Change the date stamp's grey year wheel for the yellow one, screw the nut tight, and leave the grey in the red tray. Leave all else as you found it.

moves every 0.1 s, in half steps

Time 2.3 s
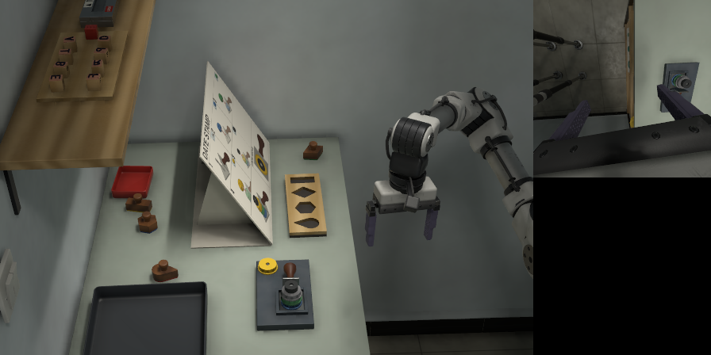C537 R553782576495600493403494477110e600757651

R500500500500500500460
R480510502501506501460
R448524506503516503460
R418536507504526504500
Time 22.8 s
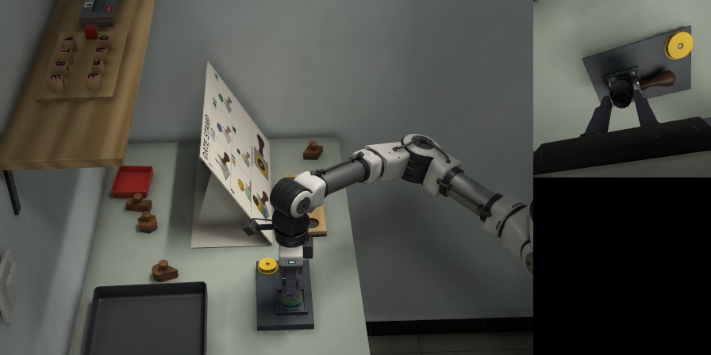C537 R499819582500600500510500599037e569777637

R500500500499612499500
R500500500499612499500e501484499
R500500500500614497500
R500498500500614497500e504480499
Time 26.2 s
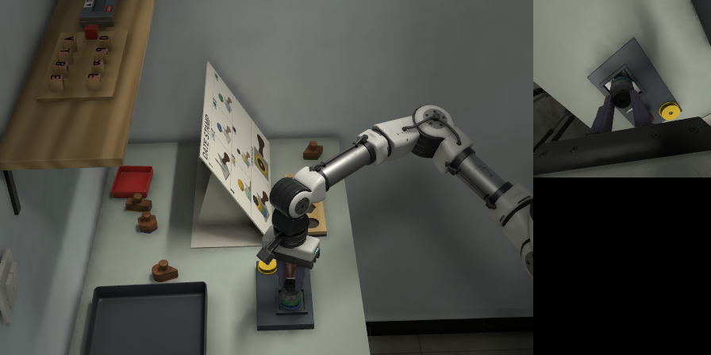C537 R499818582500600500408500539027e573757634

R500500500500452500500
R500500500501406501500e496522507
R500500500501390501500
R500500500501388501500e494526506
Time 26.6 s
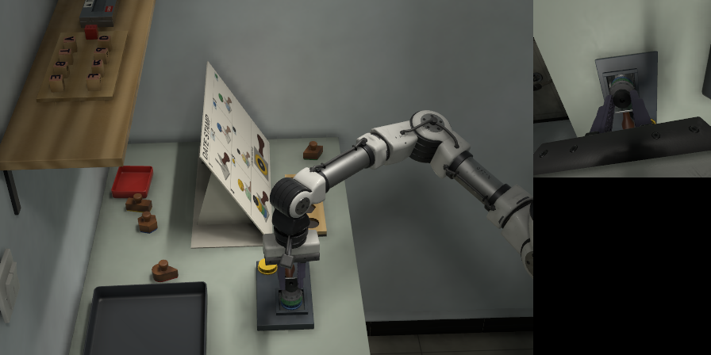C537 R499819582500600500403500476027e572761635

R497498500500386500500
R499498501500388500500e494520503
R500500500500388503500
R500500500500388503500e496520504
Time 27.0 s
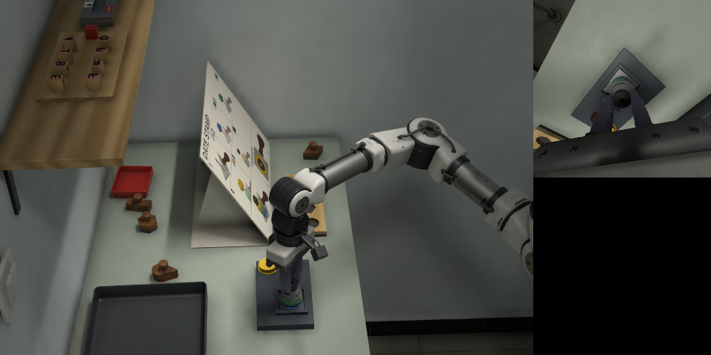C537 R499818582500600499453500412027e571767636

R499500499501386501500
R500500500501386501500e494518500
R500500500500388503500
R499498501501388501500e494516500
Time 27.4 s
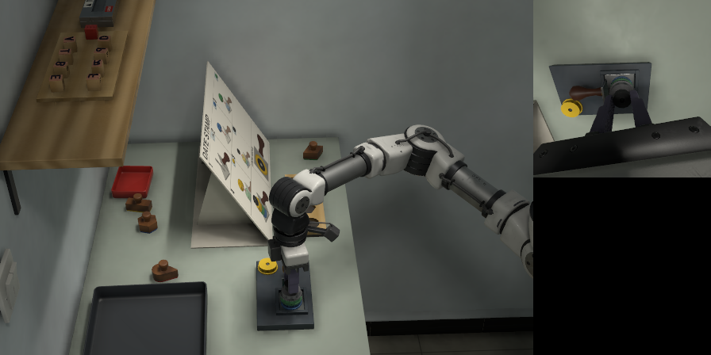C537 R499819582500600499534499406027e570771637

R499498501501388501500
R500498500501388501500e497510500
R500500500500386503500
R499498499500386503500e496512499
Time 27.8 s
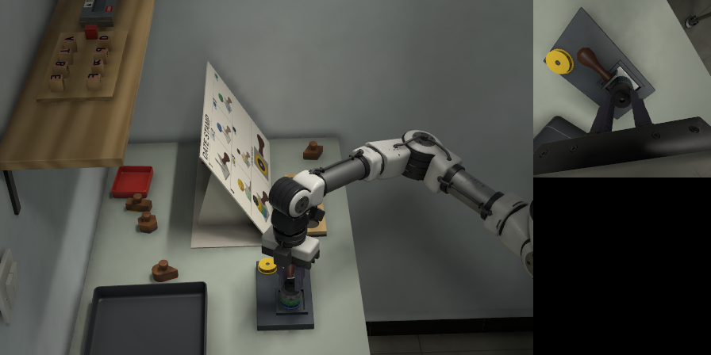C537 R499818582501600499593499463027e569775637

R499498499503388503500
R499498499501388504500e496510499
R500498500500386503500
R499498501500386503500e497510500
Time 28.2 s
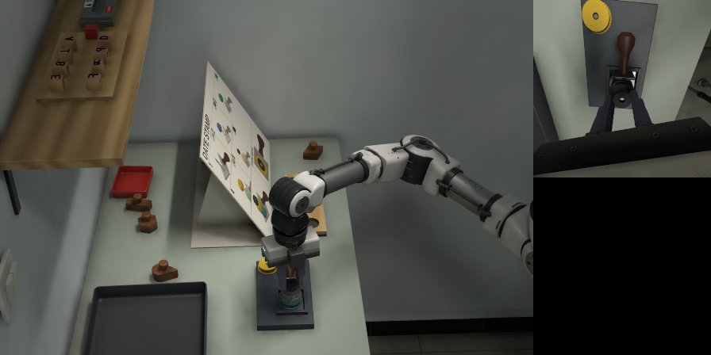C537 R499818582501600500590499544027e568778637

R500500500500388503500
R500500500500388503500e500500500
R500500500501388501500e506476500
R500500500501388501500e506478500
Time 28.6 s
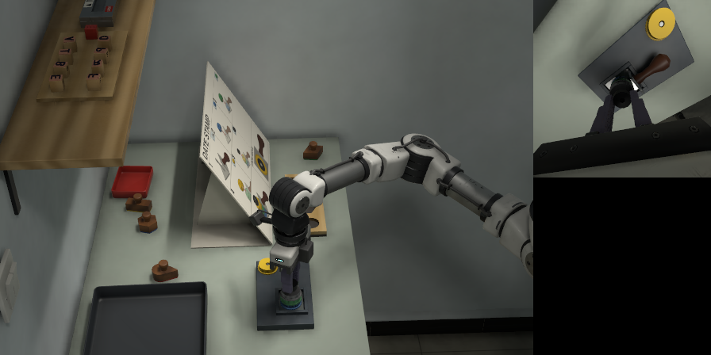C537 R499818582500600501528499596027e568777637

R500500500501386501500
R500500500499394501510e499512501
R499500499500434500500
R500500500500476500500
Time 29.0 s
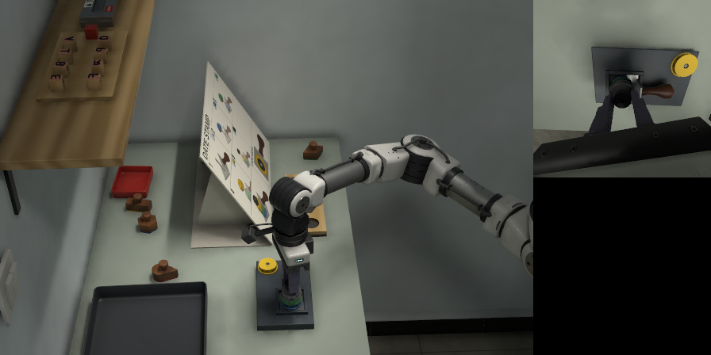C537 R499818582500600500468500595036e568777637

hold
hold
hold
R500500500500546500500
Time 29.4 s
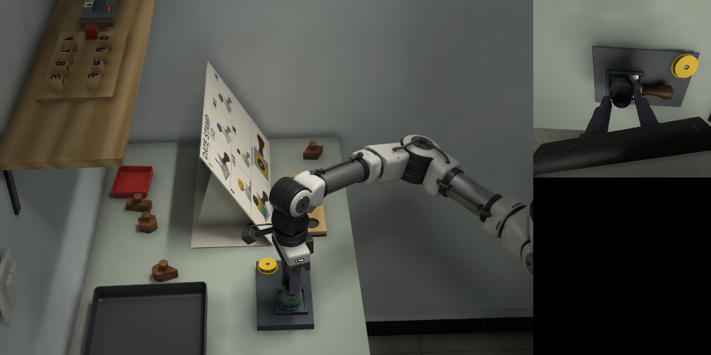C537 R499818582500600500471500596037e568778637

R500500500500592500500e504486501
R500500500500610500500
R500498500499612499500
R500500500499612499500e501486499
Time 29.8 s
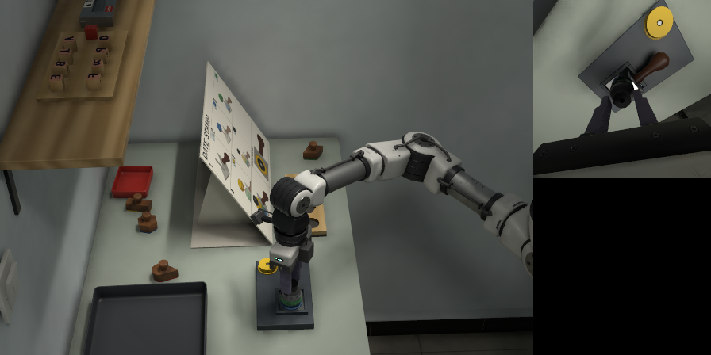C537 R499818582500600500550500587037e569776637

R500500500499612499500
R500500500500612497500e504480499
R500500500499612499500
R500500500499612499500e504482499
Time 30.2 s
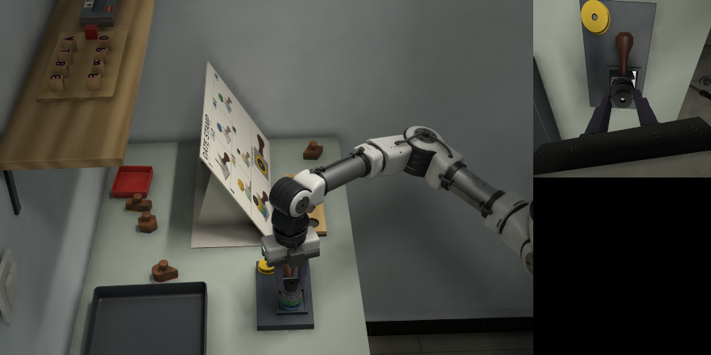C537 R499818582500600500598500522037e570772637

R500500500499612499500
R500500500500612497500e503480497
R500500500500612497500
R500500500500612500500e506478497
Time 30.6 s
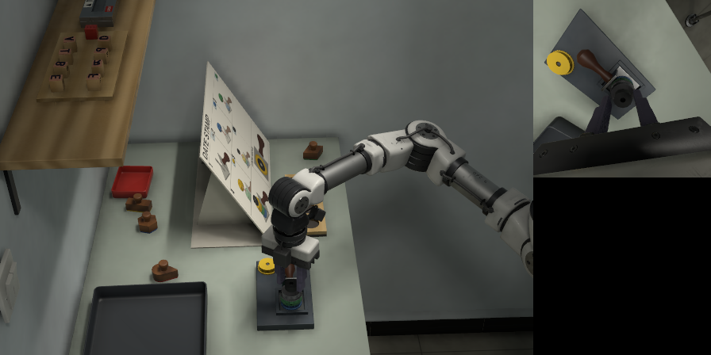C537 R499818582500600500582500443037e570768636

R500500500500612500500
R500500500499612499500e504478496
R499500499499612499500
R500500500499612499500e506474494
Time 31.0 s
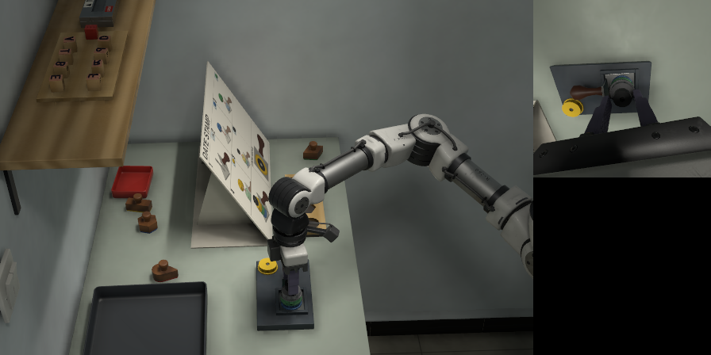C537 R499818582500600500513500401037e571764635

R500500500499612499500
R500498500499612499500e504488499
R500500500499612499500e499504501
R500500500499612499500
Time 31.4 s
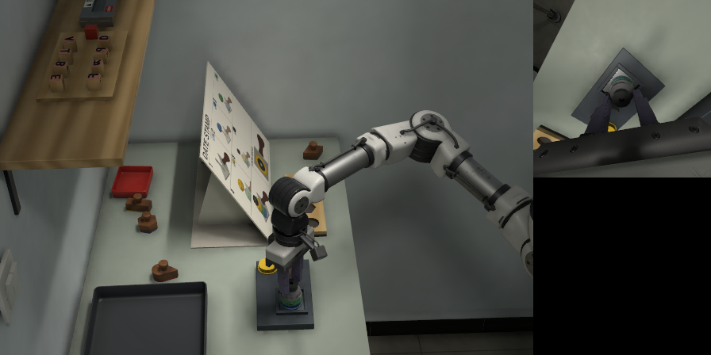C537 R499818582500600500435500424037e572761635

R500500500500604500500e500508503
R500500500500566500500
hold
R501500501500504500500
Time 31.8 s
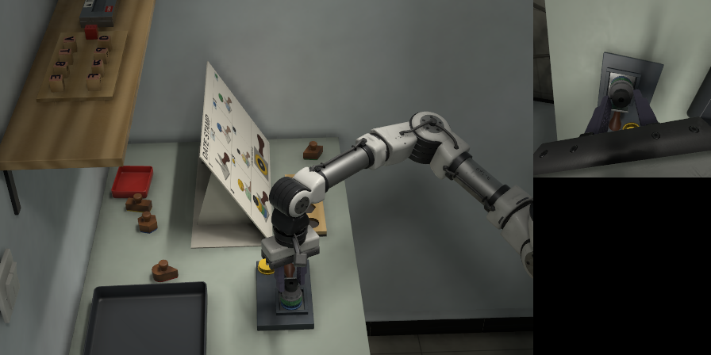C537 R499818582500600500411500455037e572762635

R501500501500500500479
R500500500
hold
hold
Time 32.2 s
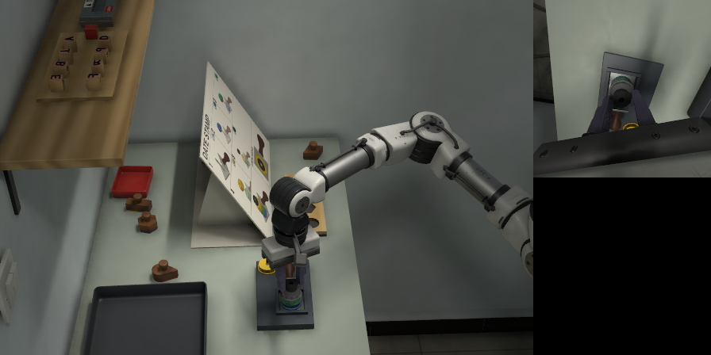C537 R499818582500600500411500455028e572762635

hold
hold
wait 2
R500500500500454500500
R500500500501408501500
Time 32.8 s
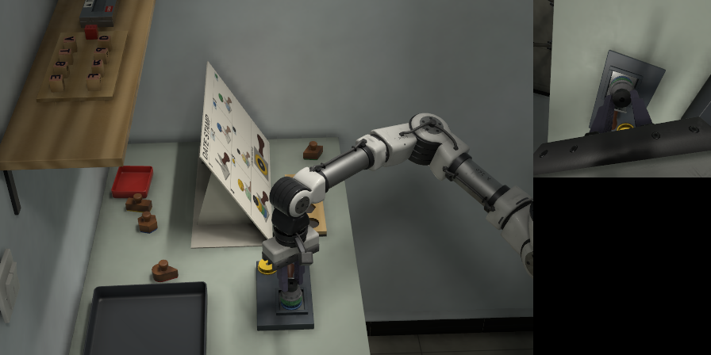C537 R499818582500600500423500436028e572763636

R500500500501388501500e493524504
R500500500501388501500
R500500500501388501500e496516501
R500500500501388501500
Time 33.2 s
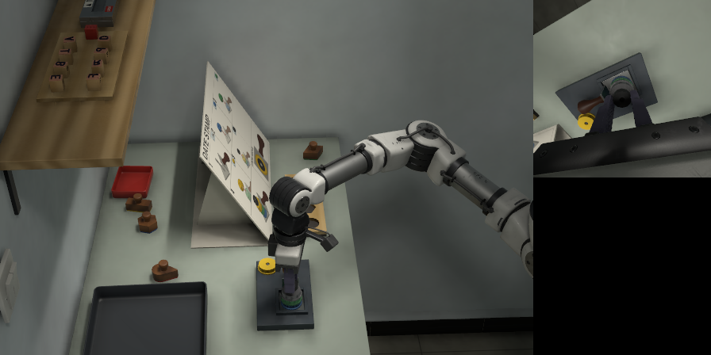C537 R499818582500600500496500400028e570768637

R500500500501388501500e494518500
R499500501501388501500
R499500501501386501500e494516500
R500500500501386501500
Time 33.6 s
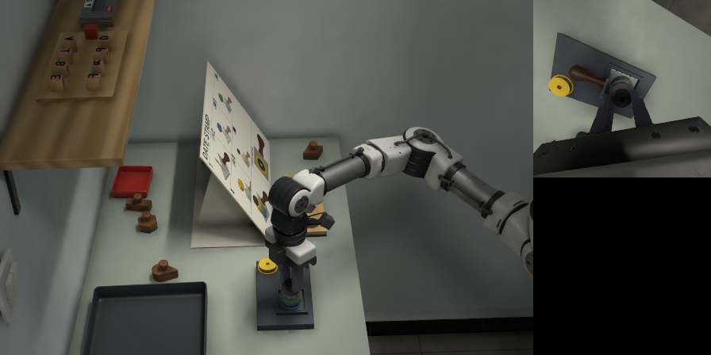C537 R499818582501600500571499430028e569773637

R500500500500388503500e497510500
R500500500500388503500
R499500501500388503500e497512500
R497500500501388504500
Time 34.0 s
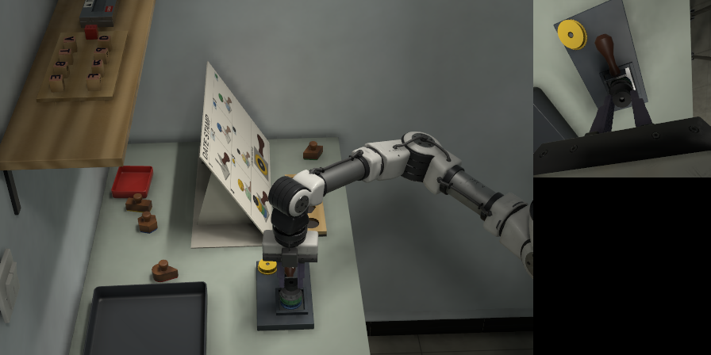C537 R499818582501600500600499505028e569776637

R499500499501388504500e497512500
R499500499500386503500
R499500499500386503500e497512500
R497500500500388503500e503500503
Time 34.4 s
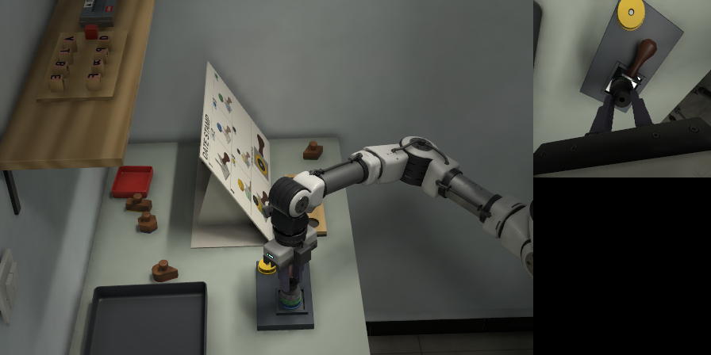C537 R499818582500600501563499578028e568778636

R499500499500388503500e510478504
R500500500499388501500e504486501
R500500500499388501500
R500500500500396503500e499510501
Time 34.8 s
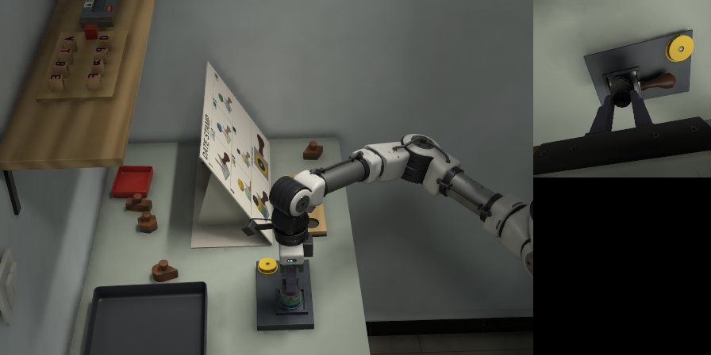C537 R499818582500600500485500599028e568777637

R500498500501434501500
R500494500500476500500
R500496500500496500500
hold
R500500500
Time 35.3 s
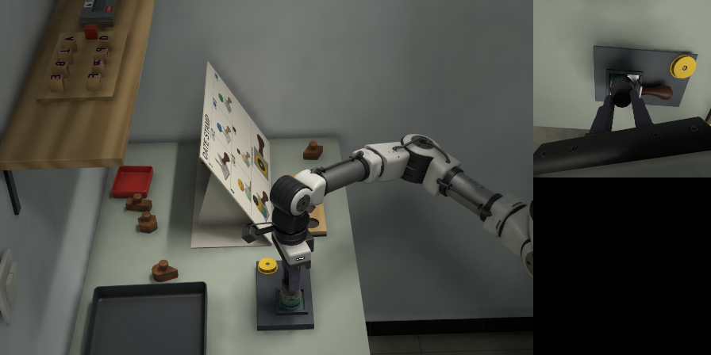C537 R499817582500600500466500594028e568777637

hold
hold
R500492500
R500484500
R500480500
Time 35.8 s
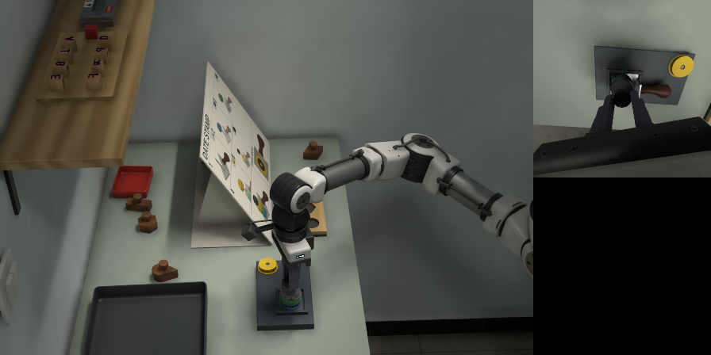C537 R499815582500600500466500594028e568776637

R497480503500506500500
R484490518500538500500e500488497
R468500533499572499500e500488497
R460504545499590499500e499490496
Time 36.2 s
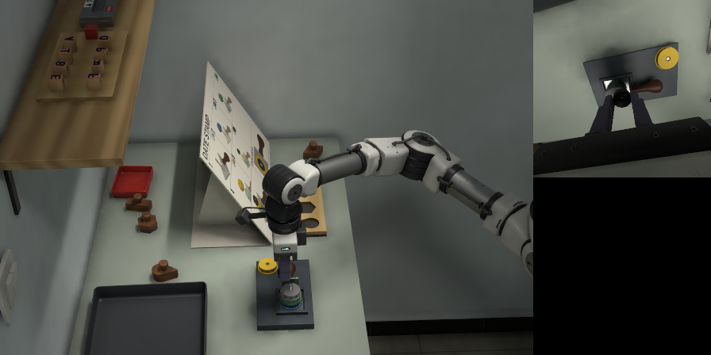C537 R495813587500600500502500600028e568774636

R460506545500594500500e493494493
R464510540500594500500e494498494
R468516536500588500500e496500496
R471530531500568500500e493510496
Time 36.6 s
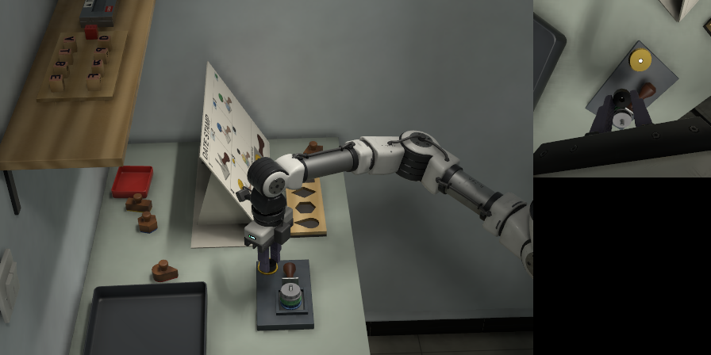C537 R487816595500600500563500578028e567774635

R476544524500546500500e497518500
R486552514500524500500
R496550507
R501542501
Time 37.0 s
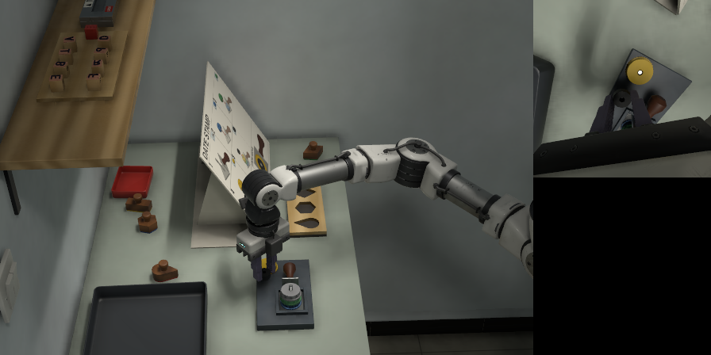C537 R485827598500600500574500567028e566778635

R500532500500500500510
R499516499500500500509
R500506500
hold
hold
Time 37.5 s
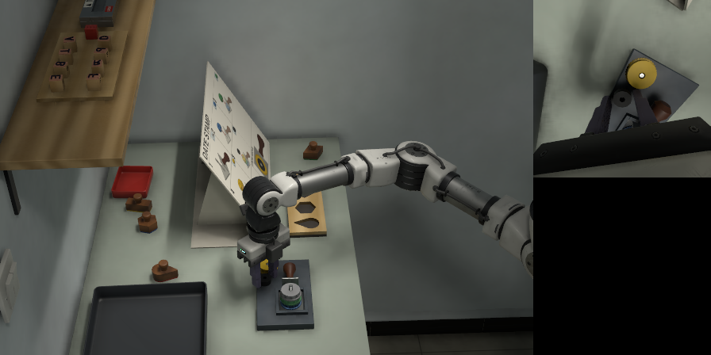C537 R485830598500600500574500567037e566781635

hold
R500462500
R503428497501500501516e497458491
R510422487507504504500e506448494
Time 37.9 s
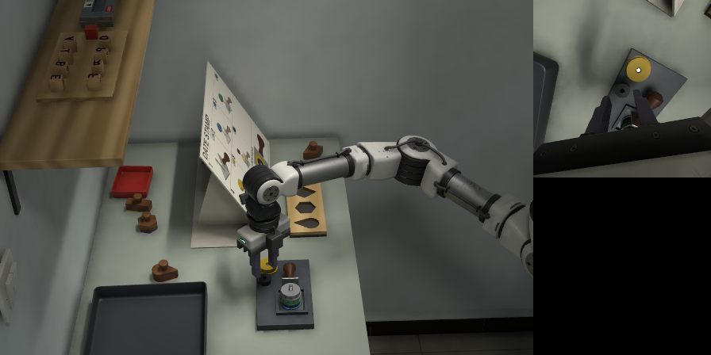C537 R485823598500600500574500567037e566777635

R520440478514508509500
R527464471521512513500
R533482465525514517500
R536492462525516517500
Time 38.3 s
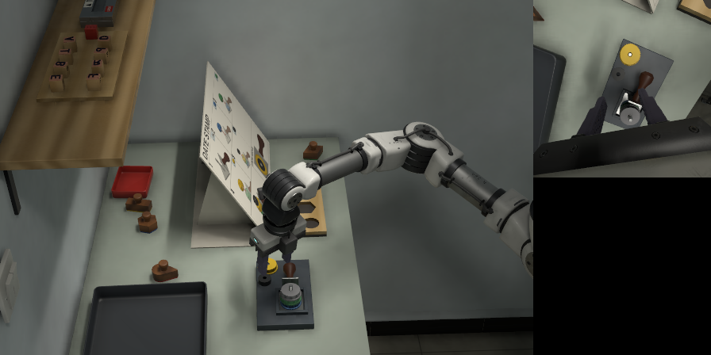C537 R491813591489598518580498560053e569768635

R536494462525516517500
R535494464524514519500e502460484
R532494467521512519500
R519496479513508510500
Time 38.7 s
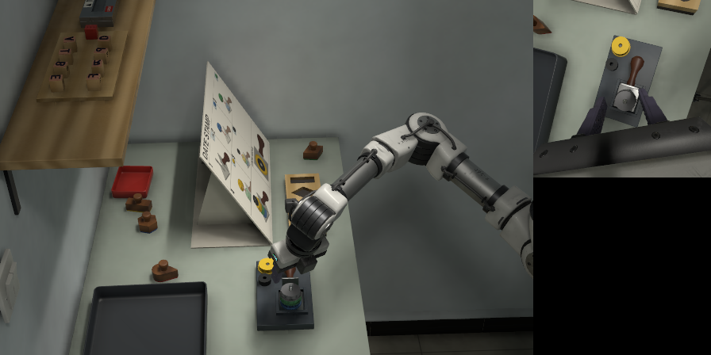C537 R498812583479591535586500551053e569761632

hold
R500500500500500500500
hold
hold
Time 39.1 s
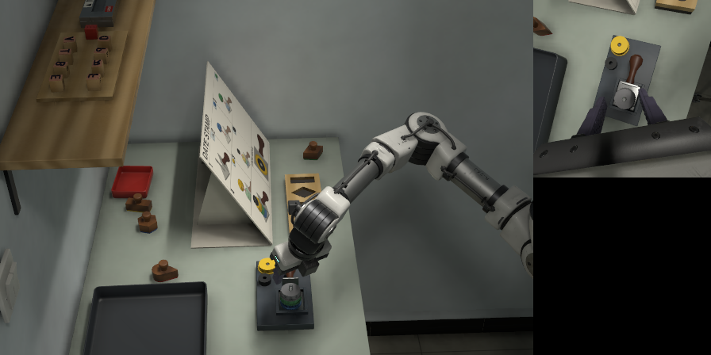C537 R498812583478591536586500551053e569760631

R500524500
R500546500
R500548500
R499538501
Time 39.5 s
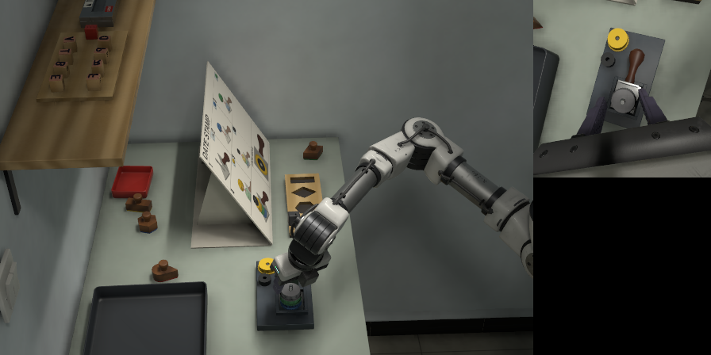C537 R498820583479591536586500551053e568764632

R500520500
R500508500
hold
R500500500501500499476
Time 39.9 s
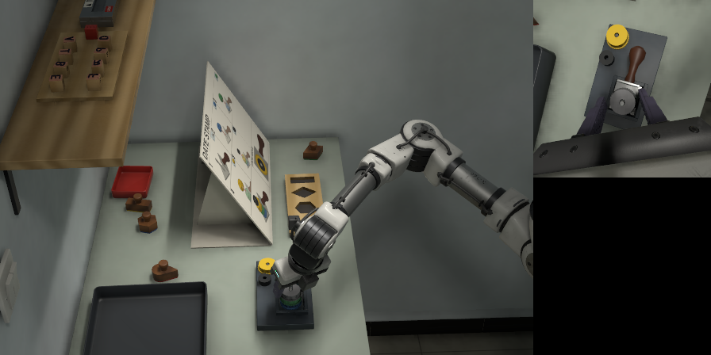C537 R498822583479591536586500551053e567765632

hold
hold
hold
hold
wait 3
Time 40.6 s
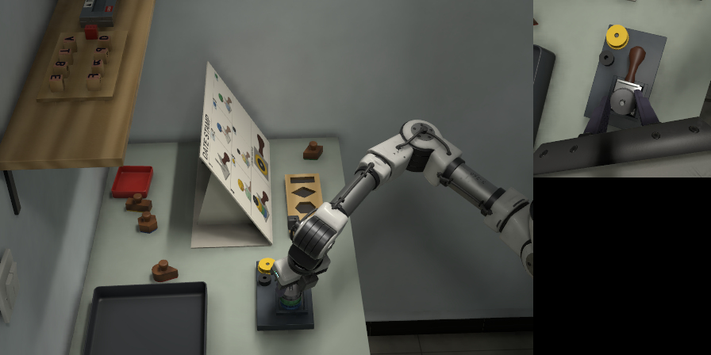C537 R498822583479591536586500551039e567765632

R500492500
R500484500
R500474500e504484499
R500470500e506480497
